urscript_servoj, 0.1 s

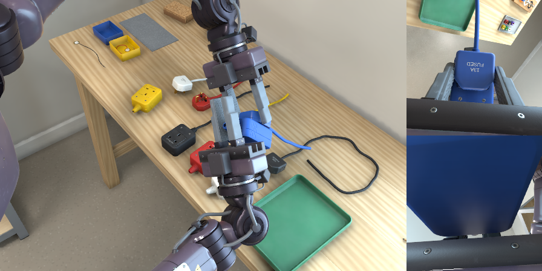R joints 47 -5 -74 56 24 72 -152, 452 238 355, -28 65 71, -77 29 -57, 15. L joints 82 82 -69 114 -64 16 11, 505 268 298, 39 -50 -77, 77 -29 57, 51. Torso joints 760. Camera 485 -294 849, -8 68 -73, 99 12 0
servoj([0.8267, -0.0849, -1.2958, 0.9746, 0.4146, 1.2517, -2.6571]) # right
rq_move(221) # right
servoj([1.4345, 1.4296, -1.2097, 1.9847, -1.1213, 0.2802, 0.1994]) # left
rq_move(136) # left
set_torso([0.760])

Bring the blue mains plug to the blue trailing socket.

servoj([0.8290, -0.0883, -1.2949, 0.9730, 0.4127, 1.2533, -2.6556]) # right
rq_move(255) # right
servoj([1.4356, 1.4272, -1.2097, 1.9866, -1.1233, 0.2726, 0.1968]) # left
rq_move(107) # left
